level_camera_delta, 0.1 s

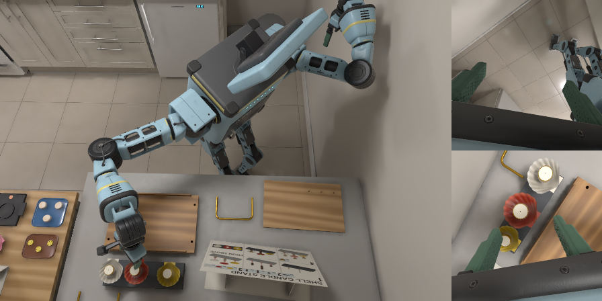R -347 1098 162, -26 94 -23, -67 0 74, 74. L 455 1004 1061, -1 100 1, -73 0 -68, 110. Base. Camera 1378, -2 89 45, 100 2 0

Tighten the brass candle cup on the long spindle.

done
